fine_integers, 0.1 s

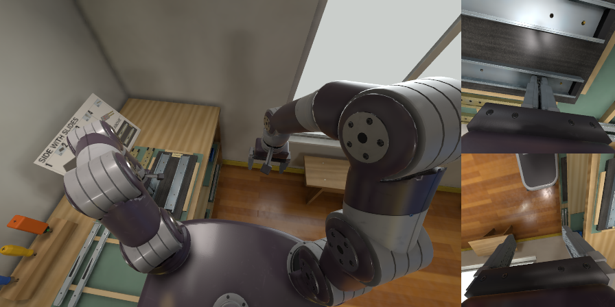R 345 -60 332, 0 0 -100, 0 100 0, 94. L 301 435 61, 1 1 -100, -100 0 -1, 8. Base. Camera 12 12 889, 55 8 -83, 15 -99 0
34475,-6030,33217,2,-31397,27,9400,30146,43454,6089,-22181,22104,41,815,0,0,0

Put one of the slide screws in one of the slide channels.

34465,-6042,33218,1,-31406,12,9400,30156,43434,5754,-22171,22095,40,610,2,2,-2
